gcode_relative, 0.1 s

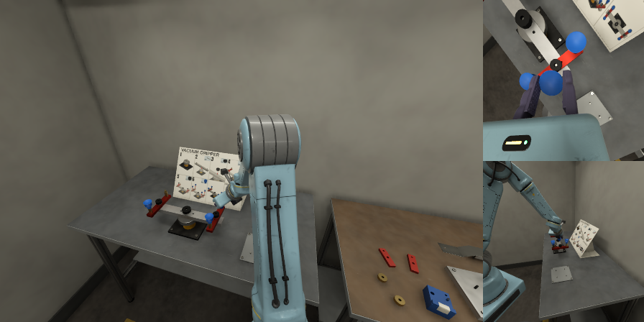R 530 -187 216, 63 9 -77, 15 -99 0, 35. Base. Camera 11 129 746, 68 -54 -50, -62 -79 0

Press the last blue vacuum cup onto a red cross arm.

G91 G1 X22.5 Y9.8 Z12.3 A-0.1 B0.0 C0.7 S34.9
